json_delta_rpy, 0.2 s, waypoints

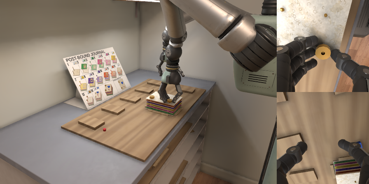R 537 -216 992, 0 0 -100, -99 13 0, 52, tips 0 -36 145, 23 103 129, 0 34 147, -23 103 129. L 402 41 956, 1 0 -100, -100 -3 -1, 24, tips 0 22 145, 23 -16 146, 0 -20 147, -23 -16 146. Base. Camera 49 948 1373, 47 -80 -37, -86 -51 1

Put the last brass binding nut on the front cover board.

{"right": {"position": {"x": 0.0, "y": -0.1, "z": -0.1}, "rotation": {"roll": -0.1, "pitch": 0.0, "yaw": 0.0}, "grip": 0.41, "thumb": {"thumb_x": 0.0, "thumb_y": -0.1, "thumb_z": 0.2}, "index": {"index_x": 0.0, "index_y": -0.1, "index_z": 0.1}, "middle": {"middle_x": 0.0, "middle_y": -0.1, "middle_z": 0.1}, "ring": {"ring_x": 0.0, "ring_y": 0.0, "ring_z": 0.2}}, "left": {"position": {"x": -0.4, "y": -0.4, "z": -0.9}, "rotation": {"roll": -0.2, "pitch": 0.2, "yaw": 25.3}, "grip": 0.26, "thumb": {"thumb_x": 0.0, "thumb_y": 4.7, "thumb_z": 0.0}, "index": {"index_x": 0.0, "index_y": -5.6, "index_z": 0.0}, "middle": {"middle_x": 0.0, "middle_y": -4.6, "middle_z": -0.5}, "ring": {"ring_x": 0.0, "ring_y": -6.0, "ring_z": 0.0}}, "base": {"forward": -0.1, "left": 0.0, "turn_left": 0.0}}
